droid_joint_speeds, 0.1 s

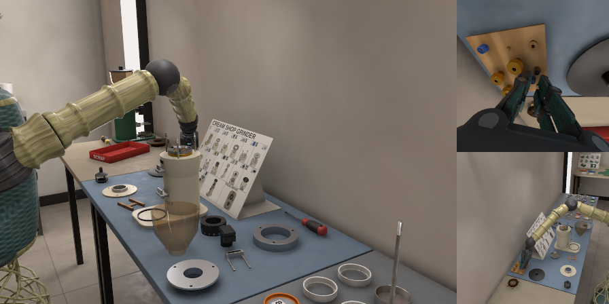R joints 113 3 45 73 -46 -35 -8, 917 166 47, 25 34 -91, -81 58 0, 16. Torso joints 506. Base. Camera -122 -1368 594, 61 74 -27, 77 -64 -1

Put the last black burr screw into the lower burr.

[-0.02, -0.01, 0.00, -0.02, 0.00, 0.01, -0.01, 0.86, 0.000, 0.000, 0.000, 0.00]
